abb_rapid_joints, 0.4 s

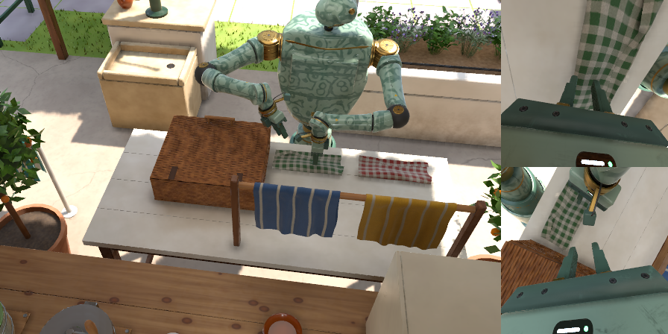R joints 88 52 -76 116 -106 91 81, 424 -141 227, 0 43 -90, 71 64 30, 28. L joints 82 14 -96 102 106 -101 31, 387 5 64, 0 0 -100, -100 -1 0, 28. Torso joints 360. Base. Camera 1771 -70 1474, -67 -10 -73, -14 99 0
T_ROB_R: MoveAbsJ [88.2,52.2,-75.7,116.0,-106.1,91.4,80.8], vmax, fine, tool0;
T_ROB_R: g_MoveTo 28.3;
T_ROB_L: MoveAbsJ [81.9,14.3,-96.0,102.2,105.9,-100.7,31.1], vmax, fine, tool0;
T_ROB_L: g_MoveTo 27.6;
Set_torso [359.5];
Set_base [0.0,0.0,0.0];

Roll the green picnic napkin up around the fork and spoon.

T_ROB_L: MoveAbsJ [80.1,13.0,-96.4,100.0,104.3,-99.7,30.0], vmax, fine, tool0;
T_ROB_L: g_MoveTo 74.7;
Set_base [0.0,-0.1,0.0];
